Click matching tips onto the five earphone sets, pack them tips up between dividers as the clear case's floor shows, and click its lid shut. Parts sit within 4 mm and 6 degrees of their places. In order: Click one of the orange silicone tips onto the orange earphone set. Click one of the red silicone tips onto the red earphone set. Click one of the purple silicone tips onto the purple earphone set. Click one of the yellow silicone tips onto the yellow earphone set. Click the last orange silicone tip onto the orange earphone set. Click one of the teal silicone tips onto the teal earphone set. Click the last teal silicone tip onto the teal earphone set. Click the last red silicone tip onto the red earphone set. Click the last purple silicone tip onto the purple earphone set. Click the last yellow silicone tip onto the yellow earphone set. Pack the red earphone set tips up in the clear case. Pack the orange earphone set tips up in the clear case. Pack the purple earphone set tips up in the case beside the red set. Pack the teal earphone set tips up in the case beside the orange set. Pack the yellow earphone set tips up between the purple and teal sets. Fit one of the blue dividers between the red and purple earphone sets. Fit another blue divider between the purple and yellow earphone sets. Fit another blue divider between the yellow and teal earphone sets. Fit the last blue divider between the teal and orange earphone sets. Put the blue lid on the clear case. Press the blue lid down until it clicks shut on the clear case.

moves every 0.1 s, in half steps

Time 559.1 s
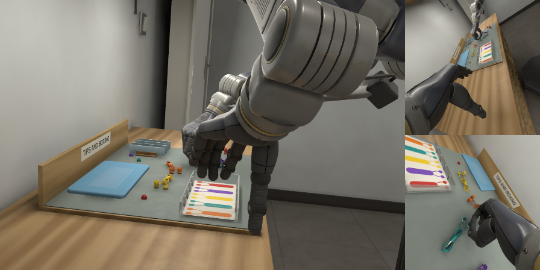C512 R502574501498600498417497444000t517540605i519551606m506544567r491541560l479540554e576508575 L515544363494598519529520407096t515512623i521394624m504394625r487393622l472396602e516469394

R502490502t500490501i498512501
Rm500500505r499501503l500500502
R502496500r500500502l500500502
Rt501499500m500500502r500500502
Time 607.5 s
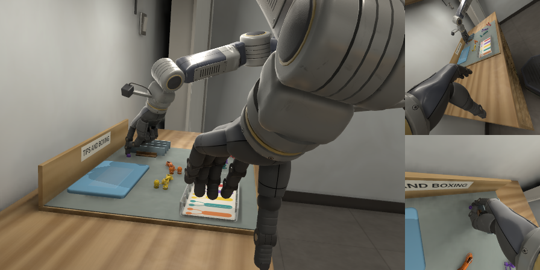C512 R465572508510599487439516577000t532578594i529610621m506540564r490538559l478537555e541495535 L514543345494598519530520407096t515512623i521394624m504394625r487393622l472396602e515469376

R514500479
R514500479e494494493
R512496481
R511490485
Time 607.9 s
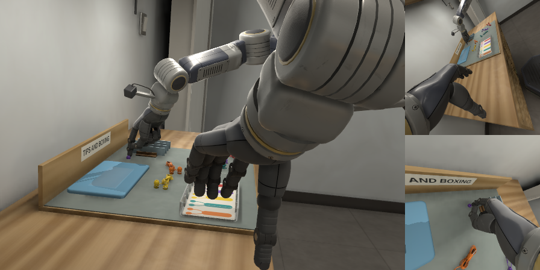C512 R468571503510599488439516578000t532578594i529610621m506540564r490538559l478537555e540493535 L514543345494598519530520407096t515512623i521394624m504394625r487393622l472396602e515469376

R514480489
R515470495
R518472496
R518480496
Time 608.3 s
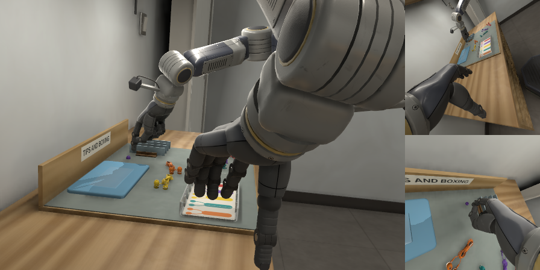C512 R471566502510599488439516578000t532578594i529610621m506540564r490538559l478537555e541491536 L514543345494598519530520407096t515512623i521394624m504394625r487393622l472396602e515469376

R511488495
hold
hold
R502500502
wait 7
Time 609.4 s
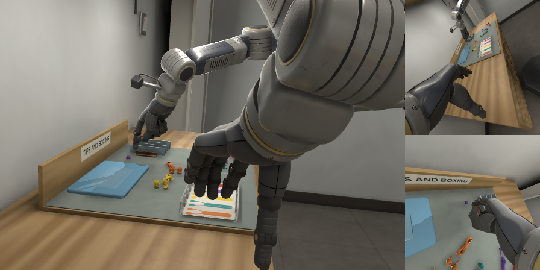C512 R472565501510599487439516577000t532578594i529610621m506540564r490538559l478537555e542490537 L514543345494598519530520407096t515512623i521394624m504394625r487393622l472396602e515469376

R488506503
R473512508
R469518509e483514481
R475520508e486510483
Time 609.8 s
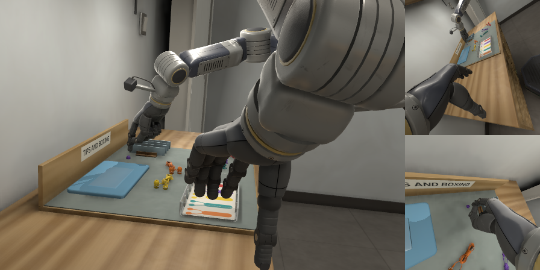C512 R467568503510599487439516578000t532578594i529610621m506540564r490538559l478537555e540492534 L514543345494598519530520407096t515512623i521394624m504394625r487393622l472396602e515469376

R488520501
R503516495
R511508487
R517498484
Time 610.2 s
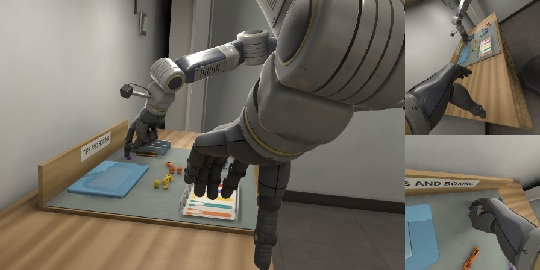C512 R466572502510599487439516578000t532578594i529610621m506540564r490538559l478537555e538494533 L514543345494598519530520407096t515512623i521394624m504394625r487393622l472396602e515469376

R518482488
R516468497
R520470498
R522478497
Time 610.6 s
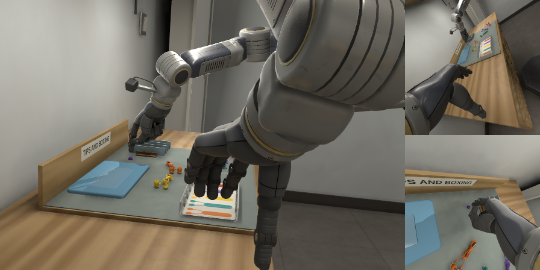C512 R469567500510599488439516578000t532578594i529610621m506540564r490538559l478537555e540491535 L514543345494598519530520407096t515512623i521394624m504394625r487393622l472396602e515469376

R516488497
hold
hold
hold
hold
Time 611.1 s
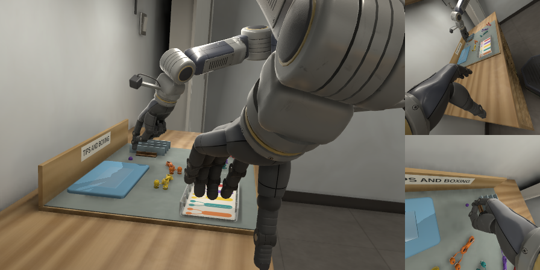C512 R471565499510599487439516578000t532578594i529610621m506540564r490538559l478537555e541491535 L514543345494598519530520407096t515512623i521394624m504394625r487393622l472396602e515469376

hold
hold
R492496481500490502500e489494486
R481492461500476502500
R473490443501462504500
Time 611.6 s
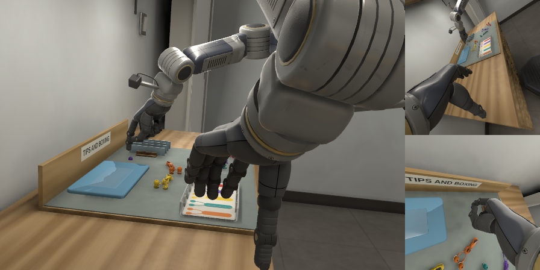C512 R468564494510599489430515569000t532578594i529610621m506540564r490538559l478537555e539490533 L514543345494598519530520407096t515512623i521394624m504394625r487393622l472396602e515469376

R469492435501450506500
R473496443501442506500e491502488
R480498455501440506500e497504497
R483498461501438506500e500506500
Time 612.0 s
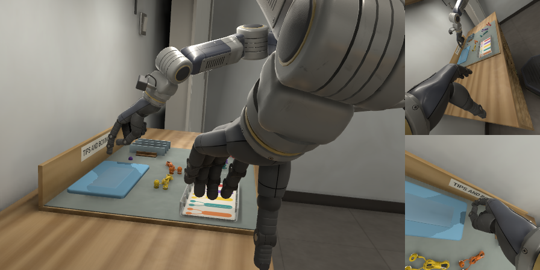C512 R462564482510599495406512533000t532578594i529610621m506540564r490538559l478537555e537490530 L514544345494598519530520407096t515512623i521394624m504394625r487393622l472396602e515469376

R483498461501438504500e500510500
R480498457501440504500e492518492
R477500454500444502500e485520481
R476504448500452502500e481524471
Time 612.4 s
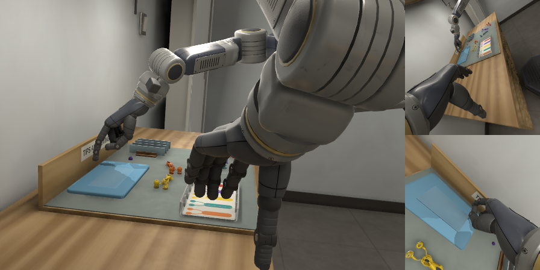C512 R457564472510599500401510490000t532578594i529610621m506540564r490538559l478537555e535493529 L514544345494598519530520407096t515512623i521394624m504394625r487393622l472396602e515469376

R474502446500460502500e477520462
R480502457502472500500
R488502472502484500500
R497500486500492500500
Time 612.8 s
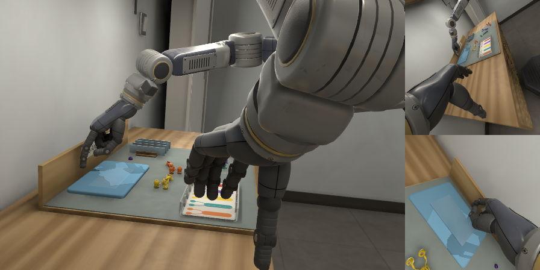C512 R453565464510599503405511471000t532578594i529610621m506540564r490538559l478537555e531496521 L514544345494598519530520407096t515512623i521394624m504394625r487393622l472396602e515469376

R502498498
hold
hold
hold
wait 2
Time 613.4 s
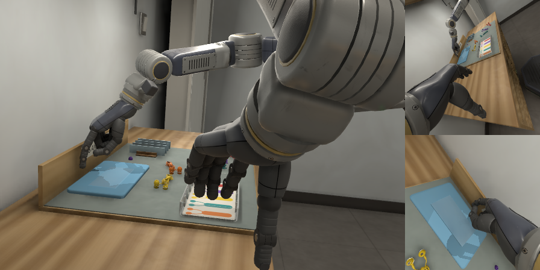C512 R453565464510599503405511471000t532578594i529610621m506540564r490538559l478537555e531497521 L514544345494598519530520407096t515512623i521394624m504394625r487393622l472396602e515469376

R502512502
R505524503500500502500
R507524503
R508516500
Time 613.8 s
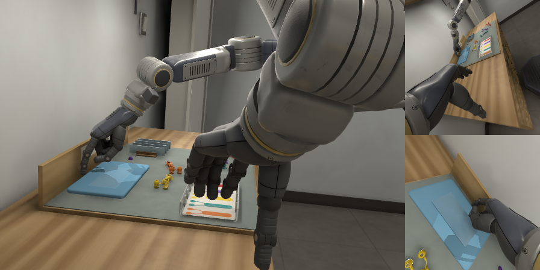C512 R453569464510599503405510471000t532578594i529610621m506540564r490538559l478537555e531499521 L514544345494598519530520407096t515512623i521394624m504394625r487393622l472396602e515469376

R512508499
R516500500
R518498500
R518496500
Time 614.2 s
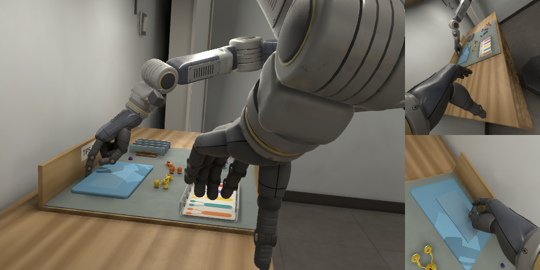C512 R456570463509600503405510471000t532578594i529610621m506540564r490538559l478537555e532499523 L514544345494598519530520407096t515512623i521394624m504394625r487393622l472396602e515469376

R512490499
R504482501
R498478500e500486500
R498478500e497486497
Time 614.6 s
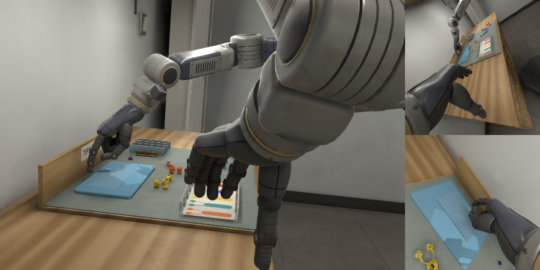C512 R457566463509600503405510471000t532578594i529610621m506540564r490538559l478537555e533497524 L514544345494598519530520407096t515512623i521394624m504394625r487393622l472396602e515469376

R500486500
hold
R502500502
hold
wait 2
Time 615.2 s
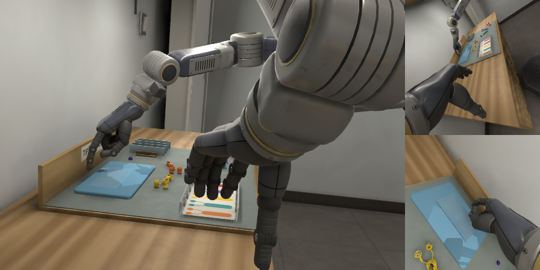C512 R457565463509600503405510471000t532578594i529610621m506540564r490538559l478537555e533496524 L514544345494598519530520407096t515512623i521394624m504394625r487393622l472396602e515469376

R500498520500500498500
R501498543501500496500
R500500557501500494500
R501500561501500494500
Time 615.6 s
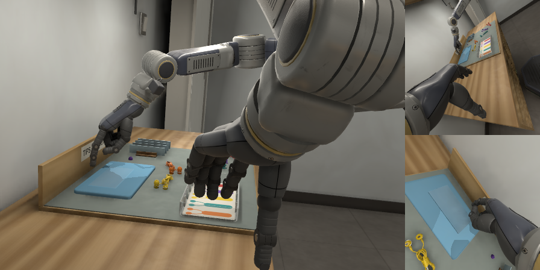C512 R456565473513599504405514471000t532578594i529610621m506540564r490538559l478537555e535497527 L514544345494598519530520407096t515512623i521394624m504394625r487393622l472396602e515469376

R501498551501500496500e510496516
R501498533502500498500e506496509
R501498514
R501498506
